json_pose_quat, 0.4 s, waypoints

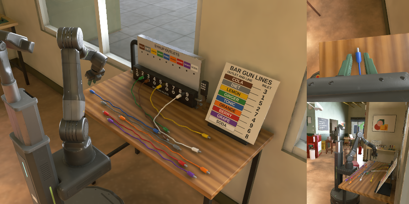R 424 356 82, 1 50 -86, 100 -2 0, 27. Base. Camera -513 -1095 1061, 59 58 -56, 70 -72 0
{"arm": {"position": [0.424, 0.356, 0.082], "rotation": [0.184, -0.690, -0.676, -0.184], "gripper": 0.027}, "base": [0.000, 0.000, 0.000]}

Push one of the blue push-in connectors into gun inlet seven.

{"arm": {"position": [0.423, 0.358, 0.022], "rotation": [0.184, -0.687, -0.679, -0.183]}}
